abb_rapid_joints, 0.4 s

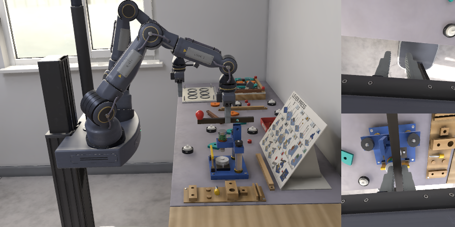R joints -38 53 -49 73 19 68 -4, 562 -135 236, 0 0 -100, 0 -100 0, 14. L joints -53 24 -71 118 4 49 -18, 368 276 227, 0 0 -100, 0 -100 0, 28. Torso joints 578. Base. Camera 406 -1514 772, -5 94 -34, 100 3 -5
T_ROB_R: MoveAbsJ [-38.4,53.1,-49.4,73.5,18.5,68.0,-4.0], vmax, fine, tool0;
T_ROB_R: g_MoveTo 13.8;
T_ROB_L: MoveAbsJ [-53.0,23.6,-70.7,117.7,4.0,48.7,-17.5], vmax, fine, tool0;
T_ROB_L: g_MoveTo 27.9;
Set_torso [578.0];
Set_base [0.0,0.0,0.0];

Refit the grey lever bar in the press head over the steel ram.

T_ROB_R: MoveAbsJ [-38.7,54.9,-48.3,72.8,19.2,67.2,-2.5], vmax, fine, tool0;
T_ROB_R: g_MoveTo 0.0;
T_ROB_L: MoveAbsJ [-53.1,23.6,-70.7,117.8,4.0,48.6,-17.5], vmax, fine, tool0;
